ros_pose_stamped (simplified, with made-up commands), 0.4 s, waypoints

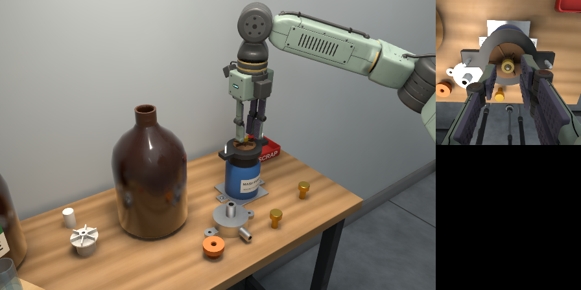R 741 169 176, 0 0 -100, 31 -95 0, 30. Base. Camera 50 493 584, 81 -30 -51, -33 -94 3
pose: {position: {x: 0.7409, y: 0.1690, z: 0.1761}, orientation: {x: -0.988, y: -0.156, z: -0.001, w: 0.000}}
gripper: {position: 0.0304}
base: {forward: 0.0000, left: 0.0000, turn_left: 0.000}

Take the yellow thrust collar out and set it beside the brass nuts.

pose: {position: {x: 0.7398, y: 0.1696, z: 0.1701}, orientation: {x: -0.988, y: -0.156, z: -0.001, w: 0.000}}
